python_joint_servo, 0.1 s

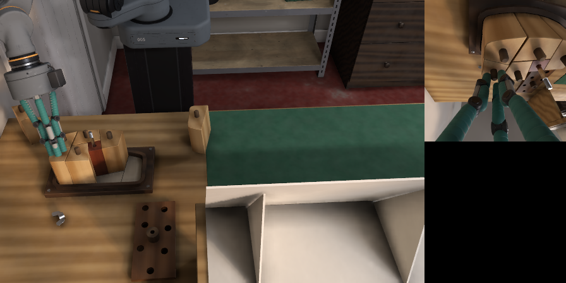R joints 51 -32 27 99 22 42 -107, 642 -188 982, 45 19 -87, -75 62 -25, 16. Torso joints 732. Base. Camera 1332 154 1718, -69 3 -73, 4 100 -1
arm.servo_j([0.891, -0.560, 0.475, 1.724, 0.386, 0.734, -1.875])
arm.gripper.move(0.016)
torso.move(0.732)
base.move(0.000, 0.000, 0.000)

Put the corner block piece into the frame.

arm.gripper.move(0.027)
